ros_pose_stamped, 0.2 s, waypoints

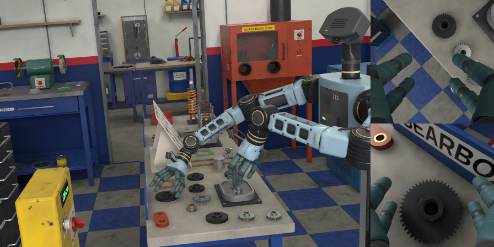R 708 -236 837, 61 46 -64, 61 -80 0, 100, tips 19 -58 131, 19 58 131, -19 58 131, -19 -58 131. L 503 129 999, 29 -31 -91, -73 -68 0, 49, tips 19 32 131, 19 -33 131, -19 -32 131, -19 32 131. Base. Camera 890 1454 1517, -16 -96 -24, -98 18 -7
right_pose: {position: {x: 0.7078, y: -0.2364, z: 0.8367}, orientation: {x: -0.858, y: -0.290, z: -0.401, w: 0.134}}
right_gripper: {position: 0.0997}
right_thumb: {thumb_x: 0.0186, thumb_y: -0.0581, thumb_z: 0.1313}
right_index: {index_x: 0.0186, index_y: 0.0578, index_z: 0.1313}
right_middle: {middle_x: -0.0186, middle_y: 0.0578, middle_z: 0.1313}
right_ring: {ring_x: -0.0186, ring_y: -0.0578, ring_z: 0.1313}
left_pose: {position: {x: 0.5032, y: 0.1291, z: 0.9992}, orientation: {x: 0.894, y: -0.391, z: 0.198, w: 0.088}}
left_gripper: {position: 0.0487}
left_thumb: {thumb_x: 0.0186, thumb_y: 0.0323, thumb_z: 0.1309}
left_index: {index_x: 0.0186, index_y: -0.0327, index_z: 0.1309}
left_middle: {middle_x: -0.0186, middle_y: -0.0320, middle_z: 0.1306}
left_ring: {ring_x: -0.0186, ring_y: 0.0321, ring_z: 0.1308}
base: {forward: 0.0000, left: 0.0000, turn_left: 0.000}

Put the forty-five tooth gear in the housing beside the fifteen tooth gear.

right_pose: {position: {x: 0.7082, y: -0.2366, z: 0.8259}, orientation: {x: -0.859, y: -0.289, z: -0.402, w: 0.133}}
right_thumb: {thumb_x: 0.0186, thumb_y: -0.0583, thumb_z: 0.1313}
right_index: {index_x: 0.0186, index_y: 0.0581, index_z: 0.1312}
right_middle: {middle_x: -0.0186, middle_y: 0.0581, middle_z: 0.1312}
right_ring: {ring_x: -0.0186, ring_y: -0.0581, ring_z: 0.1312}
left_pose: {position: {x: 0.5030, y: 0.1292, z: 0.9992}, orientation: {x: 0.894, y: -0.391, z: 0.198, w: 0.088}}
left_gripper: {position: 0.0484}
left_thumb: {thumb_x: 0.0186, thumb_y: 0.0320, thumb_z: 0.1309}
left_index: {index_x: 0.0186, index_y: -0.0325, index_z: 0.1310}
left_middle: {middle_x: -0.0186, middle_y: -0.0322, middle_z: 0.1306}
left_ring: {ring_x: -0.0186, ring_y: 0.0323, ring_z: 0.1306}
base: {forward: -0.0001, left: -0.0002, turn_left: 0.000}
